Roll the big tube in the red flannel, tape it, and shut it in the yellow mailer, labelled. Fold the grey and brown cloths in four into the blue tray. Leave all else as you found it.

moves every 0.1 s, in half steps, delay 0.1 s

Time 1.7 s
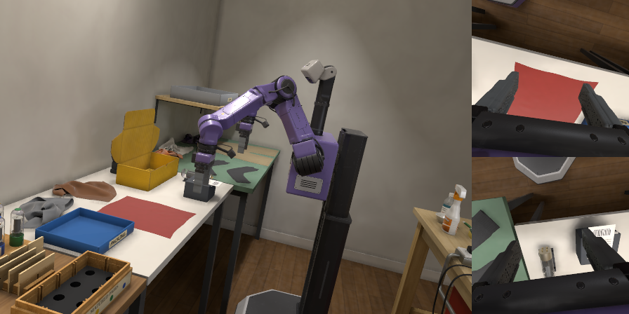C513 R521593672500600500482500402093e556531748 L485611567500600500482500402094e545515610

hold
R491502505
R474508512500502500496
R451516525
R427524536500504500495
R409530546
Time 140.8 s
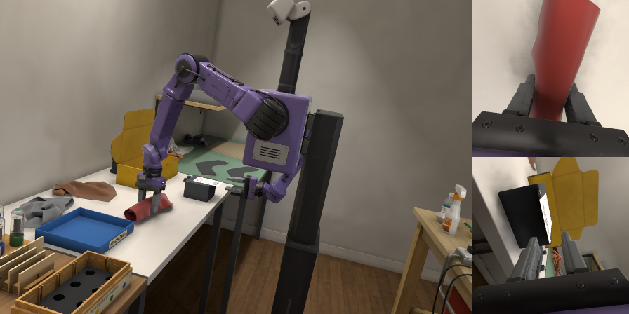C513 R509625646403506523495400502034e598568683 L440640572500600500407500536046e465509549

R514482577497500482500 L503492518500538500500
R510480574497500482500 L501494518500536500500
R488478566498502486500 L503498518500536500500
R467476558497502488500 L503498518500536500500
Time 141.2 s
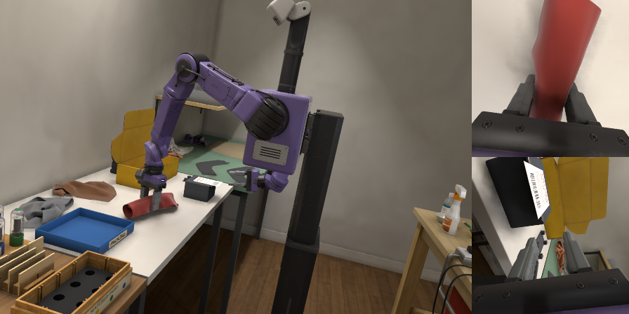C513 R511622657404516522485401504039e589554696 L440639575500600500416500554046e465508549

R448476551498502492500 L503500518502536499500
R441476549498502492500 L501500518502538499500
R439476547 L501500518502538499500
R439474547498502494500 L501498518500538500500
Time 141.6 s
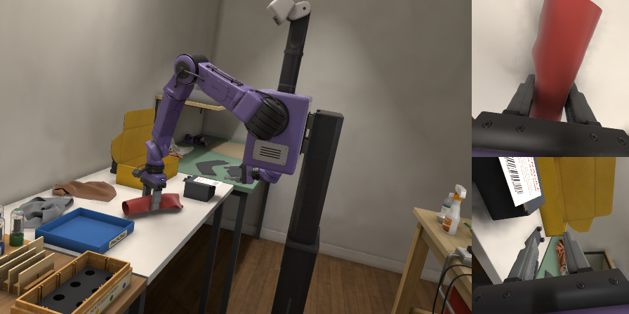C513 R504619666405521522480402505039e575545705 L440639578500600500428500569046e464509548

R439474547498502494500 L502498520501536502500
R439474547500500492500 L504498520501536502500
R439474547500500492500 L503500518500536500500
R439474547500500492500 L503498518500538500500
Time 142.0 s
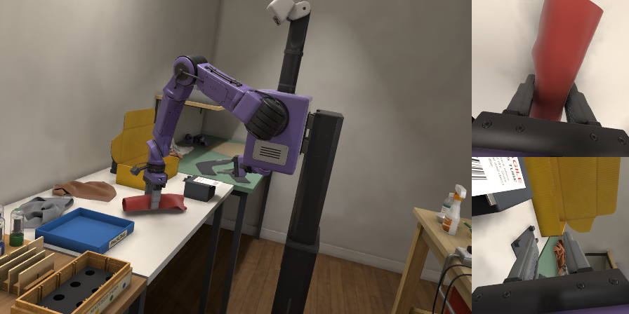C513 R495615673406525522476403506039e558535708 L441639581500600500443500582046e464510548

R441470549 L501498518500538500500
R446466549498502494500 L501498518500538500500
R450460550498502492500 L503500518500536500500
R455458551498502492500 L504500520500536500500
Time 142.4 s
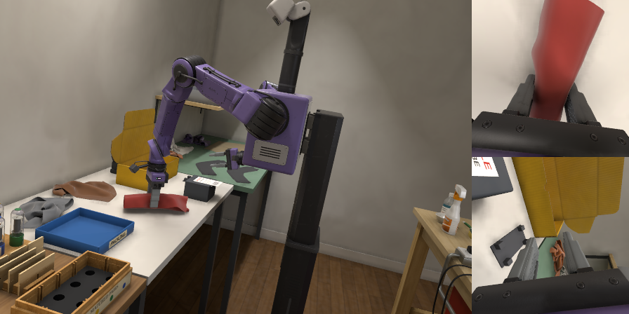C513 R486611680407528522473404507039e543522706 L441639584500600500461500592046e463511548

R455454551500502492500 L504498520500536500500
R457454550500502492500 L501498518500536500500
R455454551500500492500 L503498518500536500500
R457454552498500492500 L503500518500538500500
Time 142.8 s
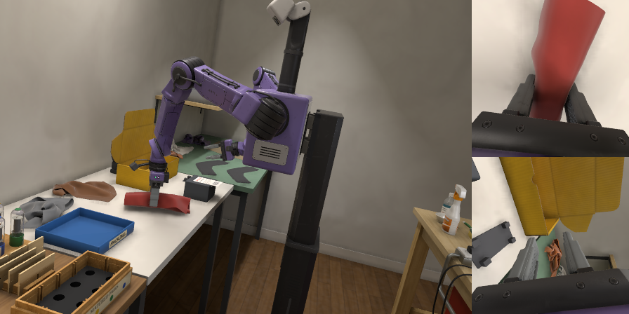C513 R479604688408532522469405508039e533507700 L441639587500600500479500598046e463513548

R455454551498500492500 L501500518502538499500
R457454550498502492500 L501500518502538499500
R455454551500502492500 L502504520502536499500
R457454550500502492500 L502512520500536500500
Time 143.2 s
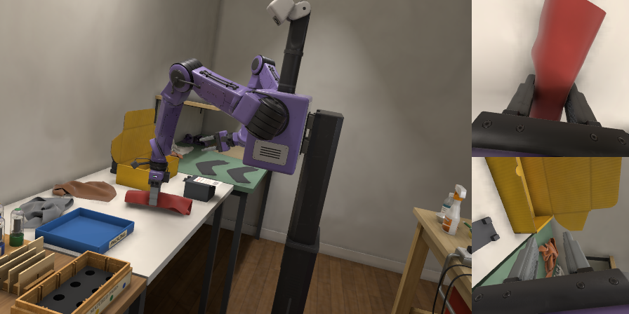C513 R472597696409537521465407509039e529495691 L442639590500600500499500600046e462515547

R463460544498500492500 L502516520500530500500
R471468536498500494500 L499516519501524502500
R483480522 L501512512501516502500
hold
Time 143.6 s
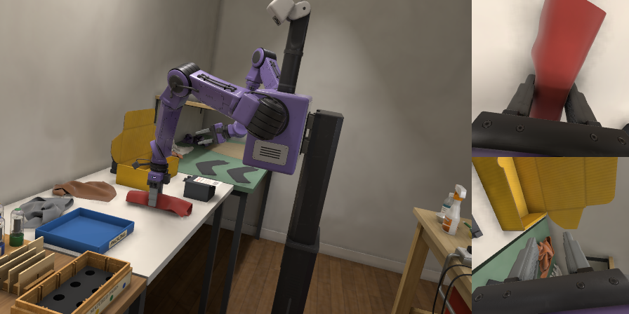C513 R466591702411540521461408510039e528487684 L442642593500600500515500599046e461518547

L501500502500504500500
hold
R498500501
hold
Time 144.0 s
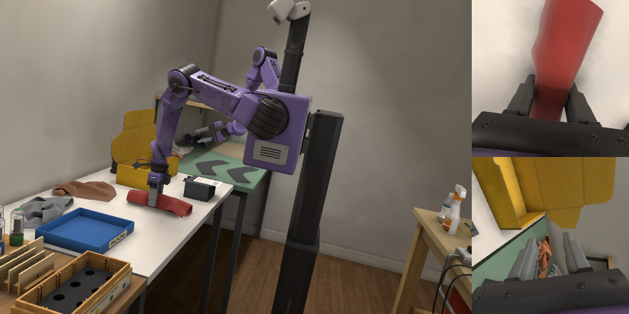C513 R465590703411541521461409510039e528486683 L442642593500600500518500598046e461519548

L500502500500500500510
L500502500500500500504
L500500500500500500512
hold
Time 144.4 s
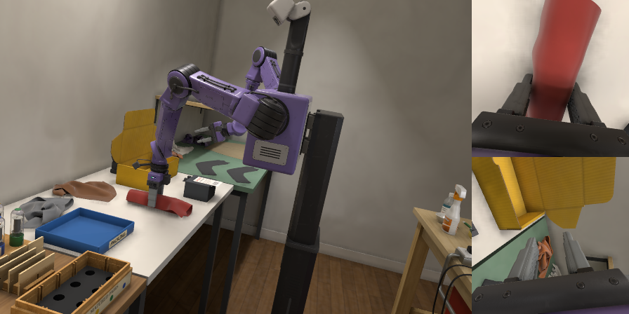C513 R465590703411541521461409510039e528486683 L442642593500600500518500598050e461519548

hold
hold
hold
hold
L500500500500500500510
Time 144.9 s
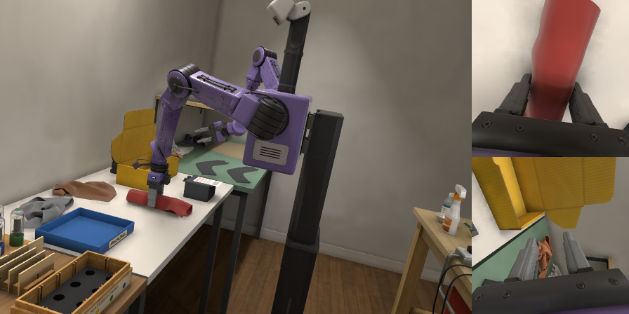C513 R465590703411541521461409510039e528486683 L442642593500600500518500598058e461519548

hold
hold
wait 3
R498504492505494494500 L500482500
R495510485508488491500 L500462500
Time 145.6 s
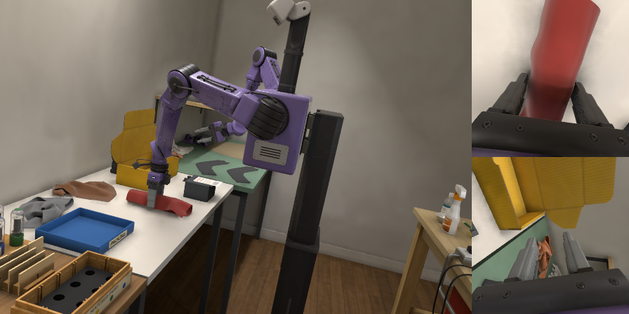C513 R465590703411541521461409510039e528486683 L442642593500600500518500598068e461519548

R492518473516480485500 L499434498500498500500
R489524464521472479500 L501418496500494500497
R485528456524466476500 L502428491500482500500
R484530455526464474500 L502446485500468500500
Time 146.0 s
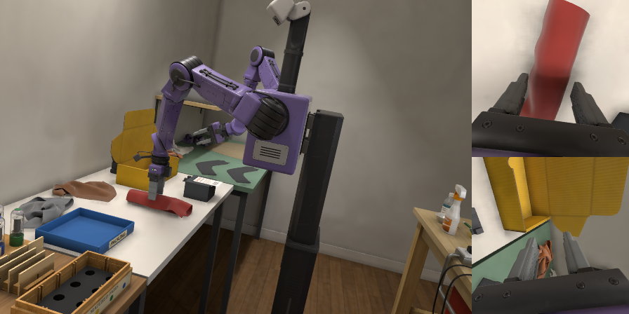C513 R464593700413546516453412498039e526486681 L442633593500600500516500599065e462513546

R484532455526464474500 L501466481500458500500
R484530455526464474500 L500476479499454498500
R489528455526462476500 L500480479499452498500
R491522457527460477500 L501480477499452498496
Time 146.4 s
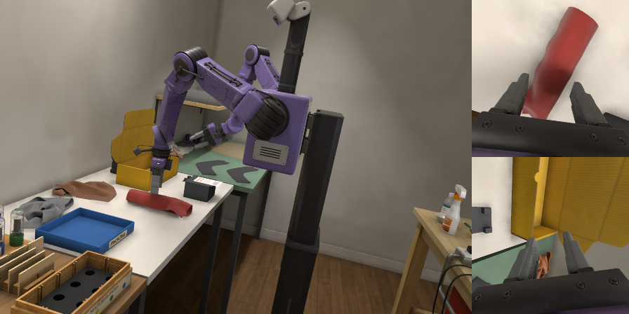C513 R461598693418556506444421477039e519485676 L442627590500600500495500600065e464506544

R496518459527460479500 L500478477500452500500e520468504
R497516461525460480500 L502478479500452500496
R499516461525458480500 L500478479500452500500
R499516463525458480500 L502480479500452500500
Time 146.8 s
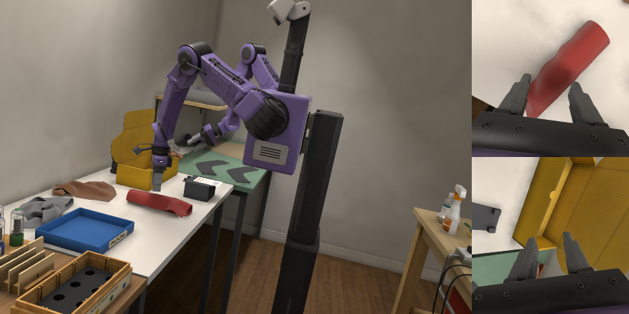C513 R461601686424565498443432454039e515484670 L442624587500600500470500595060e466501544

R499514463525458480500 L500480479500452500500
R500512465524458482500 L501480477498452501497
R500508466524458482500 L501480477498452501500
R504506470523456485500 L501480477499452498500
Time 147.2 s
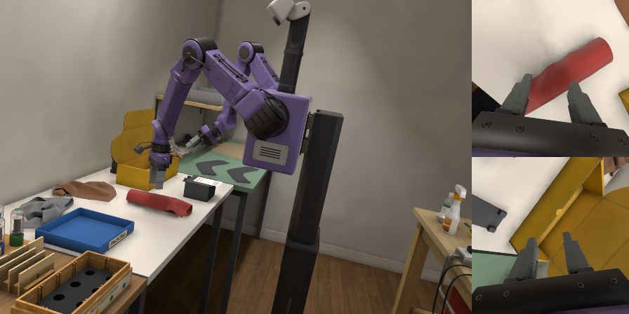C513 R460603681432573491450445434039e512483664 L442621584500600500447500585057e469497544

R507504473523456485500 L500480479500452500500
R507502473523454487500 L500480479500452500496
R507500473523454487500 L502480479500452500500
R507500473523454487500 L502478479500452500500
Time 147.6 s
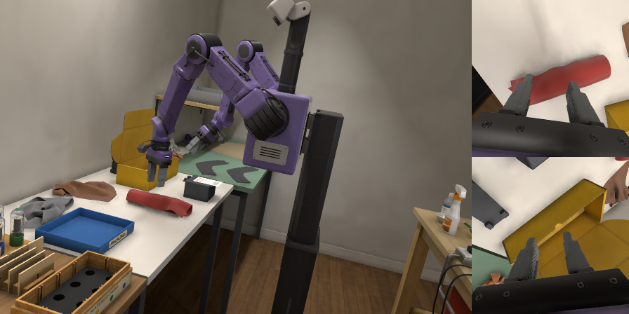C513 R461604676441579485464458417039e510482659 L442618580500600500427500568053e472493544

R509498474521456487500 L501478477499452498500
R510498476521456487500 L500478477500452500497
R511494480521454487500 L501480477500452500500
R512492484521454487500 L501480477500452500500
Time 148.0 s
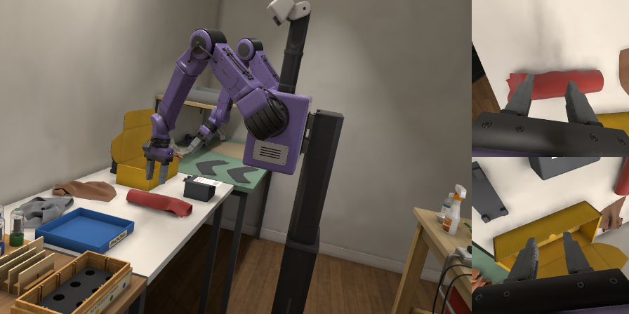C513 R462604672450585482482470406039e509481654 L442614577500600500412500547050e474490543

R513490488520452490500 L503480474500452500500
R513488488520452490500 L502482472499452498496
R514488490518452490500 L504482470500452500500
R514488490520452490500 L504482470500452500500
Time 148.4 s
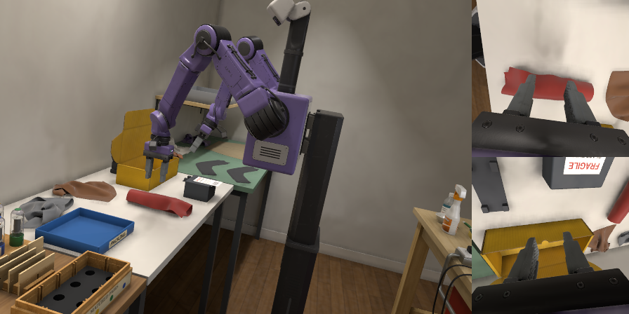C513 R464602670460590480506481402039e509479648 L443611573500600500403500523046e477486543

R514486492520452490500 L503482468500452500500
R514484492518452490500 L503482468500452500497
R513482496518452490500 L503482468499452498500
R515480500516452491500e507492473 L505482467500452500500
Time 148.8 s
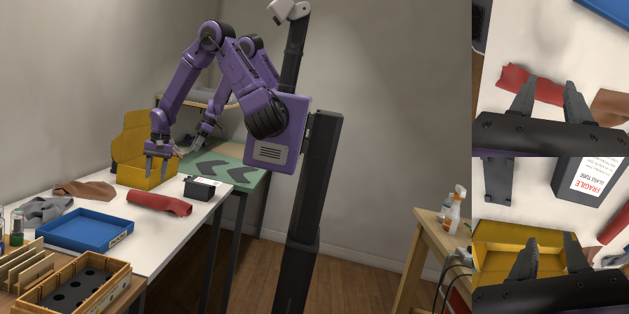C513 R466600669470593481530490405039e509479642 L443609568500600500400500498043e480483542

R516478504517452493500 L505482469500452500500
R516478504517452493500 L504482470500452500496
R516476506519452492500 L504482470500452500500
R514476504518452490500 L504482470499452498500
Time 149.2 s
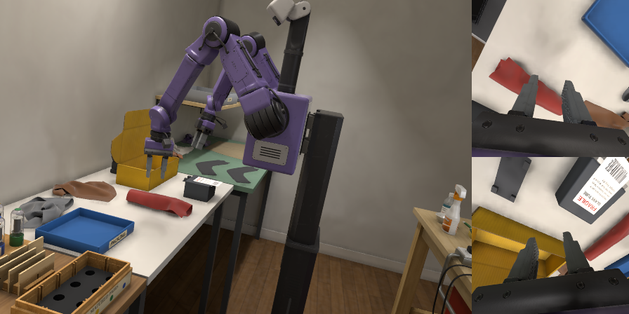C513 R469597669478596482553496415039e510477638 L444606564500600500404500472039e483481541

R514474506518452490500 L505482467499452498500
R515474508516452491500 L503482468500452500496
R517472514516452491500e515490481 L503482468500452500500
R517470516516452491500 L504482470500452500500
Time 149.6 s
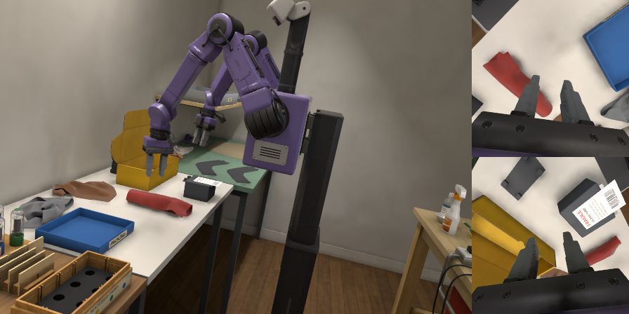C513 R471592671488599488575501434039e512476632 L444603558500600500416500446035e487478540

R516468518516452491500 L505482469500452500500
R514466519516450491500 L505482469500452500496
R514466521516450489500 L505482467500452500500
R514466519514452490500 L504482470500454500500
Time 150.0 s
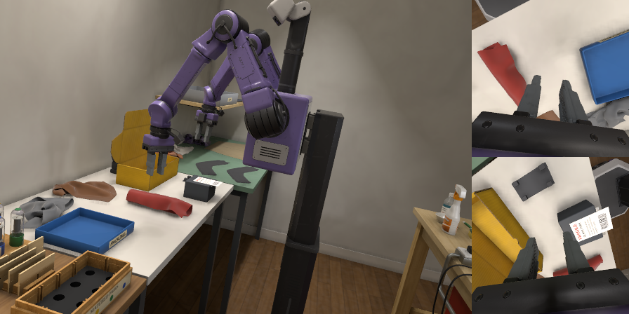C513 R473588673494600493588502453039e514475630 L445600554500600500430500429031e489476539

R513470517512458492500 L503484474499458498500e521492506
R510478514510468493500 L503488480500468500500
R507486510507480496500 L502492487500478500500
hold
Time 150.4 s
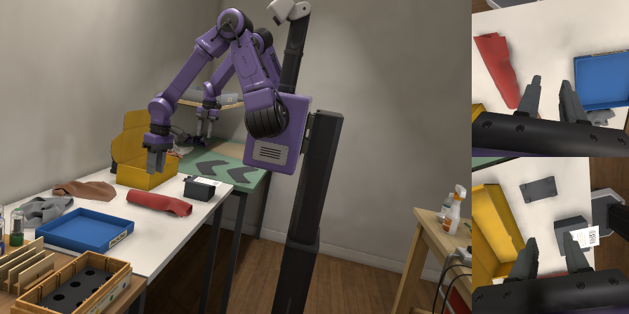C513 R475584676499600499596500473039e516474627 L445598550500600500447500415031e492474539

hold
hold
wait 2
R499500498 B500500498
L499500498 B500500492
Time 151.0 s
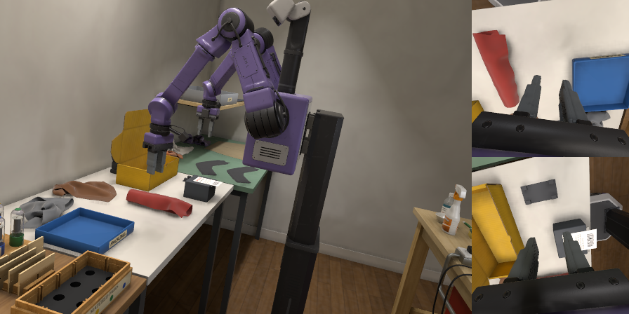C513 R475583676500600500597500476039e516474626 L446598549500600501450500413031e493474540

B501500484
B501500474
R501500502 L499500502 B501500466
R503500503 B501500457
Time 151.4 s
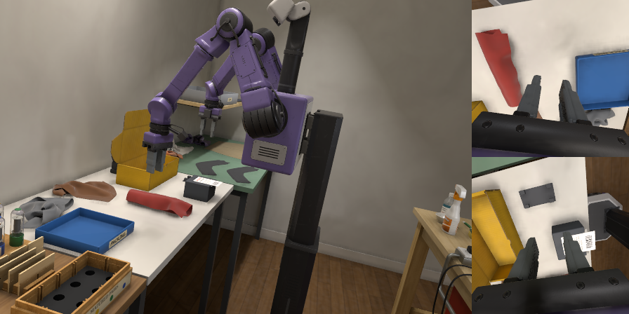C513 R479583679500600500596500472039e518474628 L444598553500600501447500415031e492474542

L501498504 B502500450
B503500443
B503500436
L501500502 B503500430
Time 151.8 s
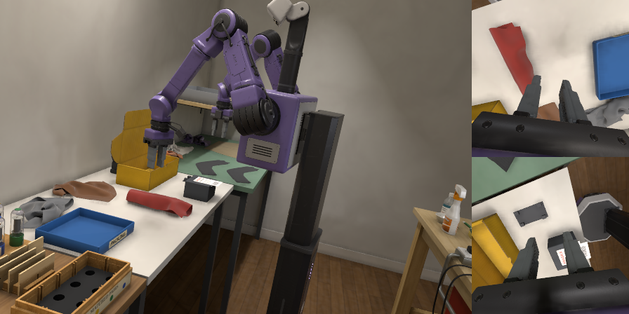C513 R494583689500600500591500459039e525474632 L442598569500600501436500423031e488474551

B503500424
R502500501 B503500420
B503500416
B503500413
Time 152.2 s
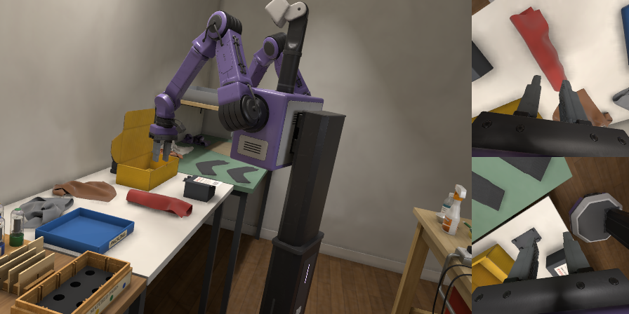C513 R517583699500600500581500442039e537474638 L443598593500600501422500438031e484474566

R502500499 B504500410
L500500500498502501500 B504500409
B504500409
B504500409
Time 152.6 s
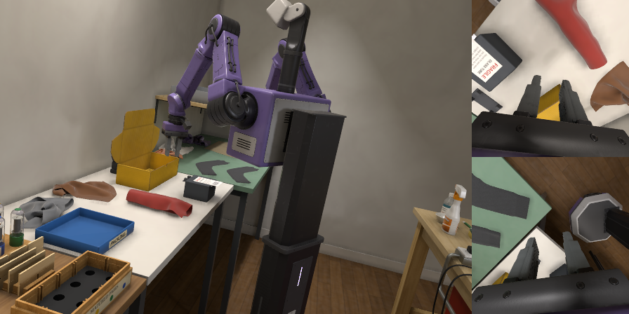C513 R549583705500600500565500424039e553474641 L450598620500600500409500459031e483474584

L502500499500500500500 B504500410
B503500413
B503500416
B503500420
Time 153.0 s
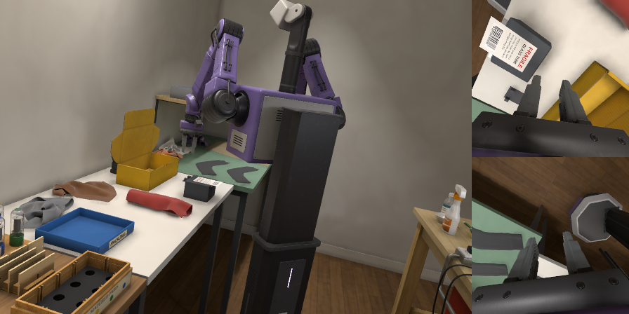C513 R580583704500600500544500410039e568474640 L464598645500600500401500483031e488474602

B504500425
B503500431
B503500437
L498500499 B502500444
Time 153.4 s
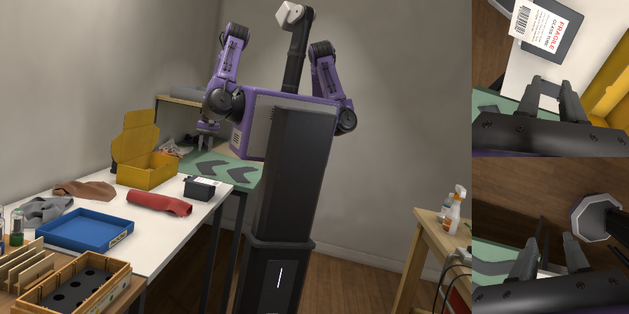C513 R609583695500600500522500402039e584474635 L482598665500600500400500506031e496474619

B502500452
R498500501 B502500460
B502500468
R496500501 L498500499 B501500476
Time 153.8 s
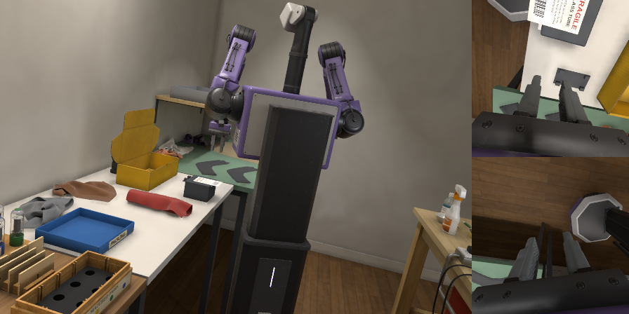C513 R623583688500600500510500401039e590474633 L493598673500600500402500518031e500474625

B500500485
R496498501500498500500 B502500494
B510500500
B524500501
